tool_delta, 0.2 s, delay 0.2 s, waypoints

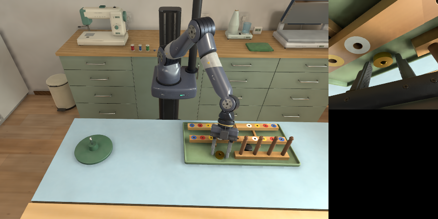R 241 744 587, -14 86 -49, 96 -1 -29, 52. Base. Camera 766, 0 64 77, 100 1 0

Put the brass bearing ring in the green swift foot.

R500500500500500500461 B500501500
